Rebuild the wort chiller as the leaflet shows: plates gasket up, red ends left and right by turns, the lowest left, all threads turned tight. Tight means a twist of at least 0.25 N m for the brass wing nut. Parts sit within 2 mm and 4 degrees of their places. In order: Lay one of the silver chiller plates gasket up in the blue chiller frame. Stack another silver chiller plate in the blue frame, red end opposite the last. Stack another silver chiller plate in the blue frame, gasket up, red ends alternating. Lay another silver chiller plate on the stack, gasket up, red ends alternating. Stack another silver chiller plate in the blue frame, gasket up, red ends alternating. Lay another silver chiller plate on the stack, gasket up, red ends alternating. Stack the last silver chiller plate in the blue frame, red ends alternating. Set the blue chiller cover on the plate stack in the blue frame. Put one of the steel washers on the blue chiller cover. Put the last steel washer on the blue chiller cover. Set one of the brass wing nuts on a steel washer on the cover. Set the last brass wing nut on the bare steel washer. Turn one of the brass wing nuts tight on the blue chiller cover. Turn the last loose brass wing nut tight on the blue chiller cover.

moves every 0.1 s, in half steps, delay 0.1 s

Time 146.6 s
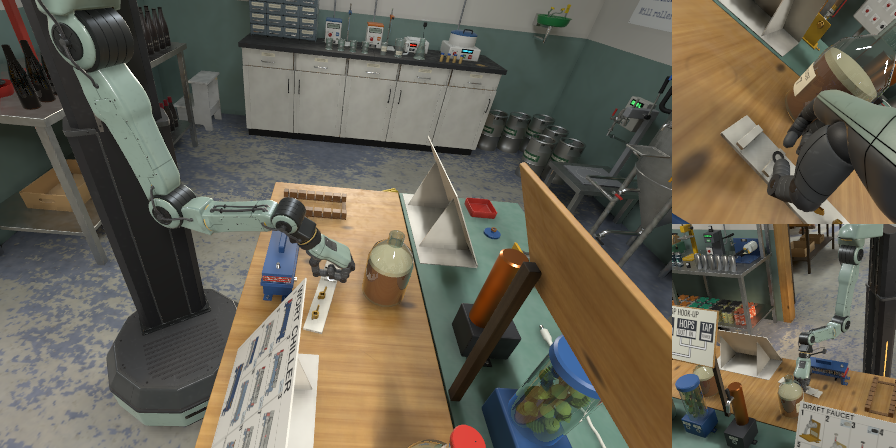C538 R512685422500600500600500505009t523536629i523577631m508552589r487548579e401645440

R499512498
R499508498
R500504500
hold
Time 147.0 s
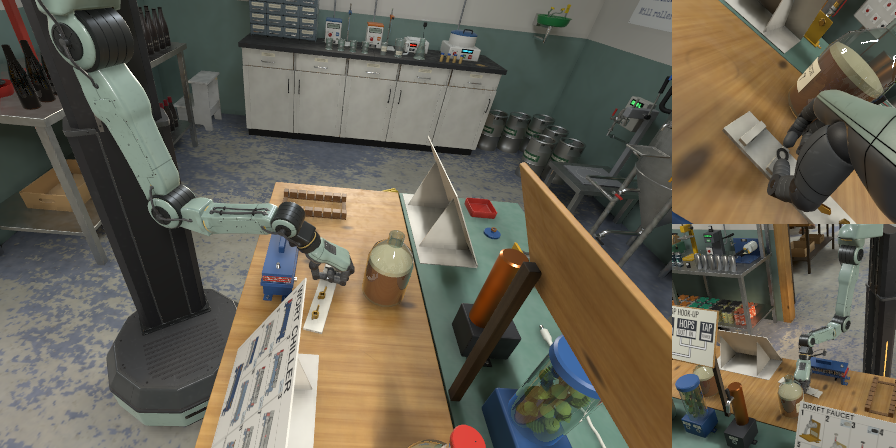C538 R512688421501600500600499505009t523536629i523576631m508552589r487548579e400645440

Rt499501500i500498500
Rt500505500i501495500
hold
Ri500495500
Ri500495500
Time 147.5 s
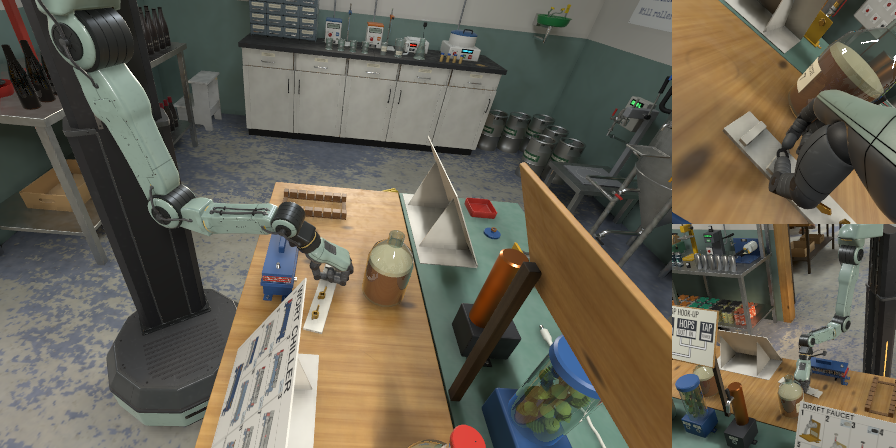C538 R512688422501600500600499505003t523540629i524572631m508552589r487548579e400645440

Rt500498499i500498499
Rt500501498i501497498m500500497r500501497
Rm500500496r500500496
Rt500505498i500496499
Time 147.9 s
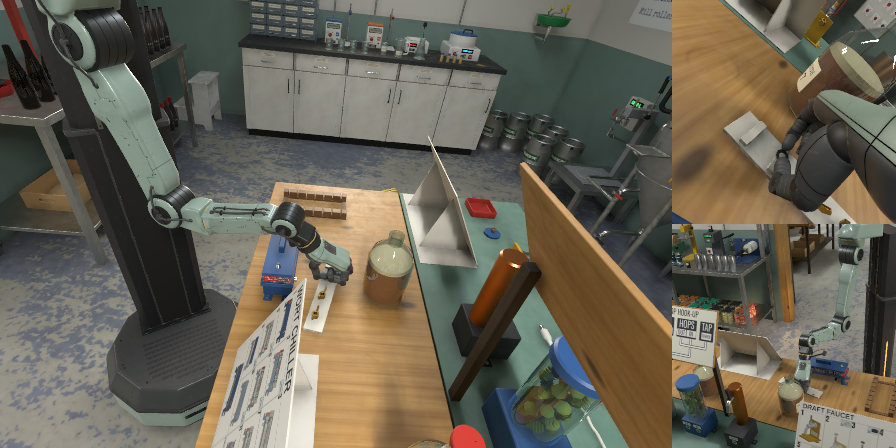C538 R512688421500600500600500505004t522538629i525570630m508553587r486549577e400645440

Rm500500496r500500497
Rm500500496r500500497
Rm500500496r500500497
Rm500500496r500501497
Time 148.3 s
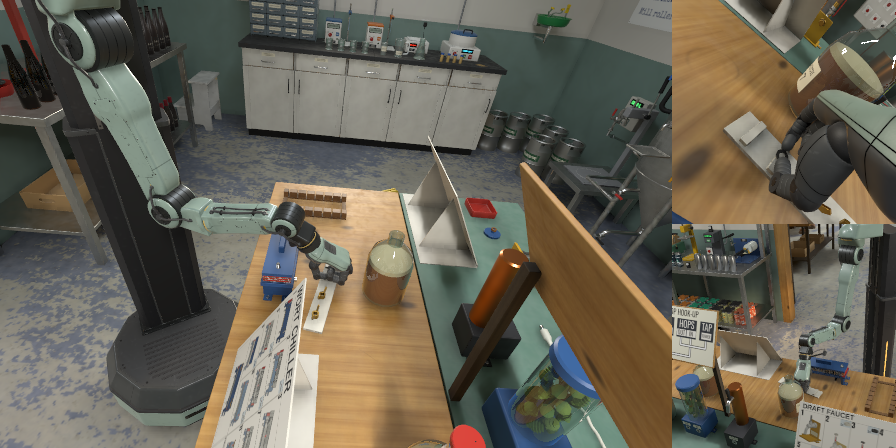C538 R512688422501600500600499505004t522538629i524570631m508553582r487548573e400645440

R500500500
R500498500m500501497r500501498
R500496500
R500490500t501504498i501497498r500501498
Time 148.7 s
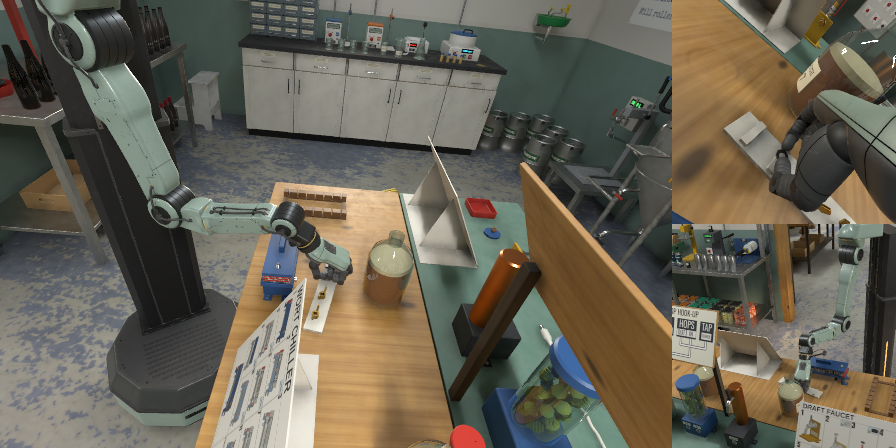C538 R512687422500600500600500505004t522539629i524570631m508553578r486550571e400645440

R499484498t500503499m500500502r500501500
R492474495m500499503r500500502
R483460492499502503500m500499503
R470446486i500498499m500500502r500499502
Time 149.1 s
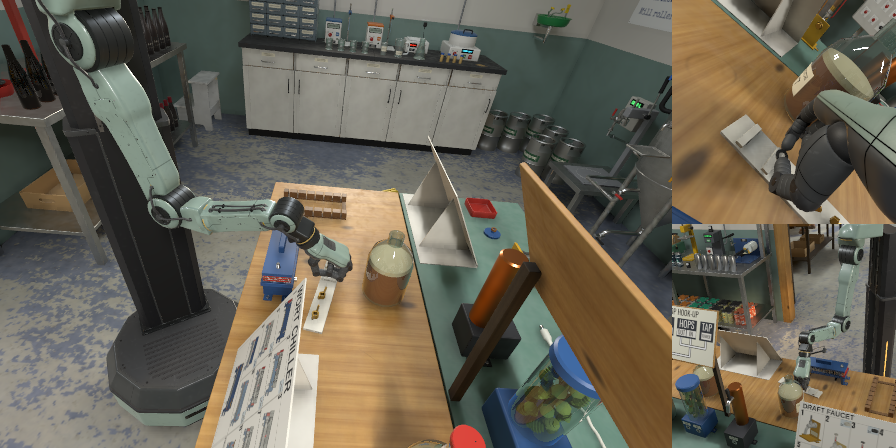C538 R510683421500600500600500505004t522538629i525570631m508553580r486550571e400645440

R460432480499502503500
R447430476499502503500
R437434475498502501500i500497499
R429446476498504501500
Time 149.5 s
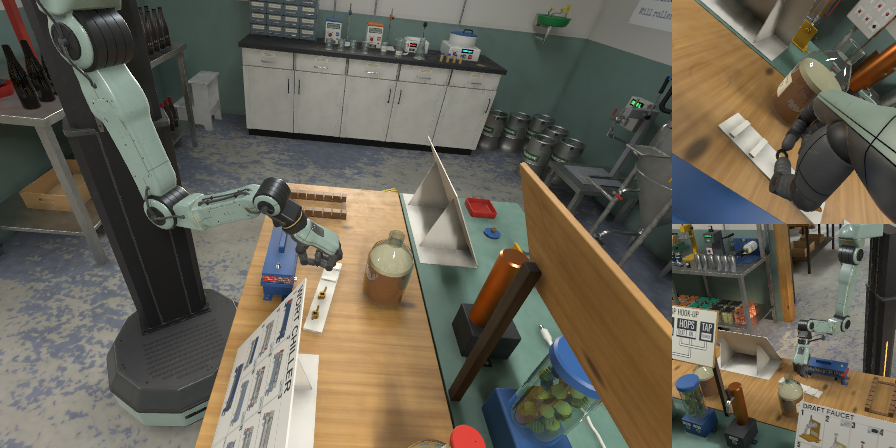C538 R500668416500600499600500503004t522539629i524571631m508553581r486549572e398645439

R421460476t501504498i501496498m500500499r500501499
R415480477501504502500i501495498m500500498r500501498
R417498481503504501500r500501498
R436506488m500500498
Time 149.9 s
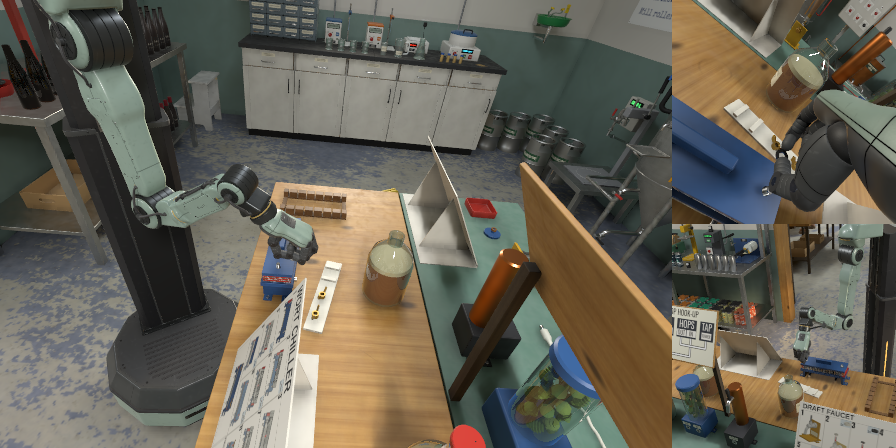C538 R483661411501600499600499500004t523538629i524570631m508553580r486550571e389647441

R459508495501502502500r500500499
R482506497
R496502498t500504499i500496498
Rt500503499i500497498m500500501r500500501
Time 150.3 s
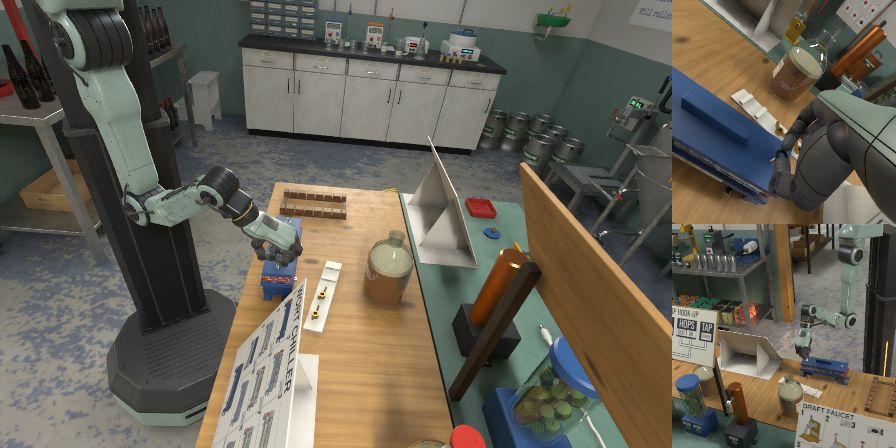C538 R475662410501600500600499498004t523538629i524570631m508553579r486551570e381648444

Rm500500502r500500502
Rr500499502
Rm500500502r500499502
R500502500
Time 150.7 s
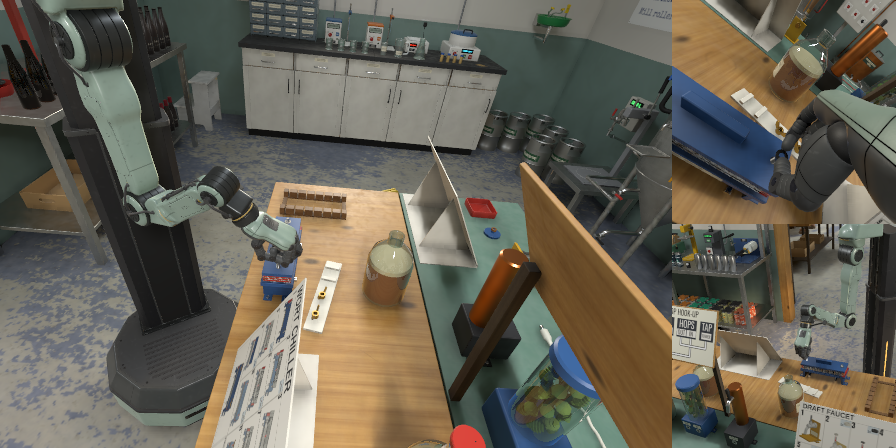C538 R475662410500600500600500498004t522538629i524570631m508553581r487550572e381648444

R500506500
R500508500
R500512500
R500514500
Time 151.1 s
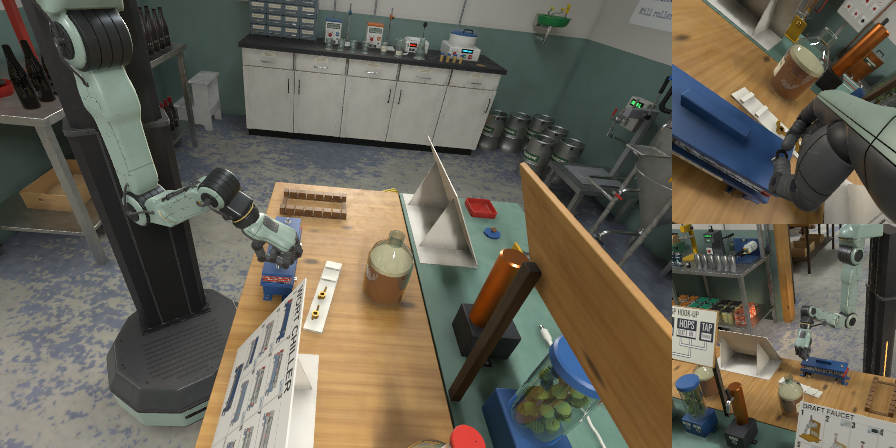C538 R475663410500600500600500498004t522538629i524570631m508553581r486550573e381648444

R500516500
R500514500t500503499i500498499m500500501
R500512500t500501500i500499500m500500501
R500506500t500499500i500501500m500500499
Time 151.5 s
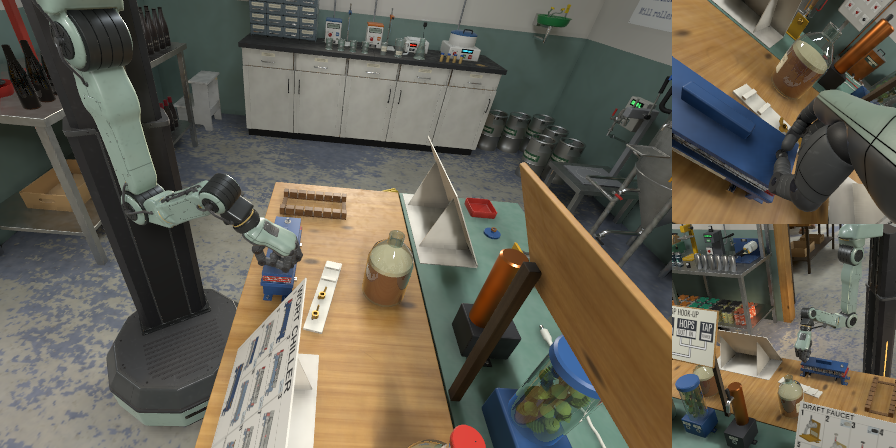C538 R475667410500600500600500498004t522538629i524570631m508553582r486550573e379648445

R500502500m500500499
Rt500498500
Rt500497500i499505500m500500503r500499503
Ri499506500m500500506r500499505
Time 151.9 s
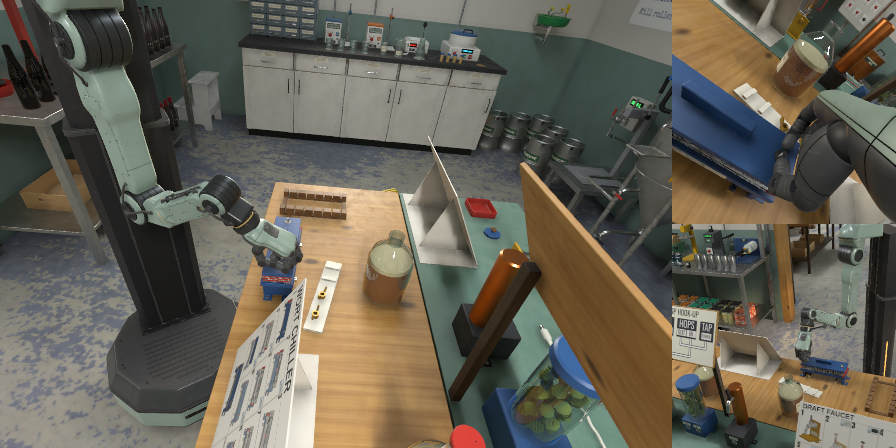C538 R475667410500600500600500498006t522537629i524571631m508553581r486549573e379648445

Rt500499500m500500506r500499505
Rm500500505r500500504
R500498500
R502490499t500501500
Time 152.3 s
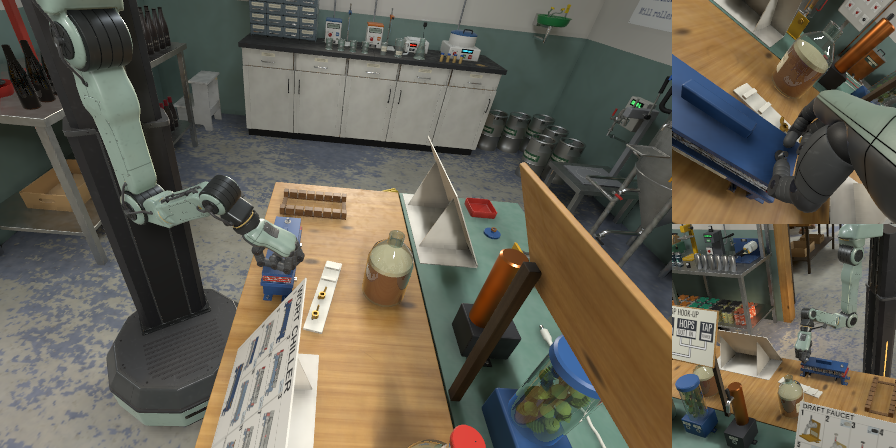C538 R475667410500600500600500498010t522535629i523577631m508553588r487548579e379648445

R504480500t500500499
R521474499501504502500t500497500i500504500
R545474496500510504500t500496500
R570484494499516506500
